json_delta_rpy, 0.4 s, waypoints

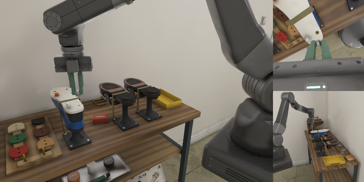R 554 307 217, 0 0 -100, -60 -80 0, 14. Base. Camera 7 589 452, 64 -67 -37, -72 -69 1

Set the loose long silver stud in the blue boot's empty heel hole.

{"arm": {"position": {"x": 10.5, "y": -4.5, "z": -24.5}, "grip": 0.08}, "base": {"forward": -0.1, "left": -0.1, "turn_left": 0.0}}
